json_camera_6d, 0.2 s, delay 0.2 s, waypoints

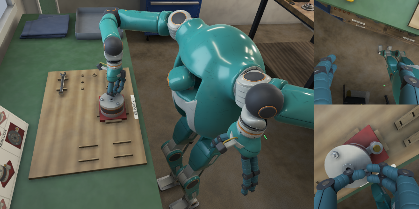R -181 -51 1082, -7 72 69, 35 -63 69, 1, tips 0 -11 129, 12 8 130, -12 7 130. L 196 161 656, -8 72 69, -43 -65 63, 126, tips 0 75 145, 12 -74 147, -12 -74 147. Base. Camera 822, 7 -72 -69
{"right": {"position": [-0.181, -0.051, 1.082], "rotation": [-0.932, -0.295, 0.210, 0.355, -0.631, 0.690], "gripper": 0.001, "thumb": [0.000, -0.011, 0.129], "index": [0.012, 0.008, 0.130], "middle": [-0.012, 0.007, 0.130]}, "left": {"position": [0.196, 0.161, 0.656], "rotation": [-0.899, 0.246, -0.363, -0.431, -0.649, 0.627], "gripper": 0.126, "thumb": [0.000, 0.075, 0.145], "index": [0.012, -0.074, 0.147], "middle": [-0.012, -0.074, 0.147]}, "base": [0.000, 0.000, 0.000]}

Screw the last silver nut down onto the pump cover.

{"right": {"position": [-0.181, -0.047, 1.086], "rotation": [-0.932, -0.295, 0.209, 0.355, -0.630, 0.691], "gripper": 0.000, "thumb": [0.000, -0.008, 0.127], "index": [0.012, 0.004, 0.129], "middle": [-0.012, 0.004, 0.129]}, "left": {"position": [0.197, 0.162, 0.656], "rotation": [-0.899, 0.254, -0.357, -0.432, -0.651, 0.625], "gripper": 0.126, "thumb": [0.000, 0.075, 0.145], "index": [0.012, -0.074, 0.147], "middle": [-0.012, -0.074, 0.147]}, "base": [0.000, 0.000, 0.000]}
